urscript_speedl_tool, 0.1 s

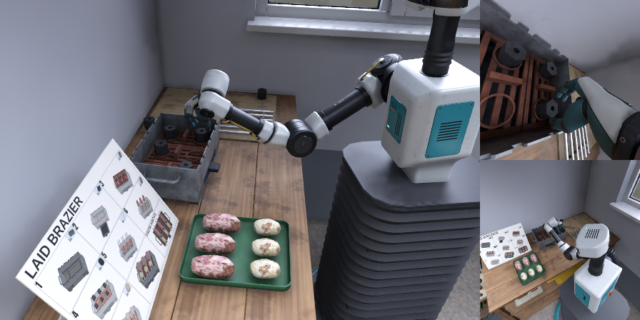R -111 630 1116, 19 95 24, -78 0 62, 45, tips 15 17 125, 24 77 126, 6 77 126, -10 41 65, -22 40 58. Base. Camera 1561, 2 57 82, 100 -3 0

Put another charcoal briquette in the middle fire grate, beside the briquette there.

speedl(in_tool([-0.122, 0.050, -0.057, 0.03, 0.08, 0.22]), a=5)
rq_move(135)
set_thumb([0.000, 0.000, 0.000])
set_index([0.000, 0.000, 0.000])
set_middle([0.000, 0.000, 0.000])
set_ring([0.000, 0.000, 0.000])
set_little([0.009, -0.002, 0.011])
set_base([0.000, 0.000, 0.00])
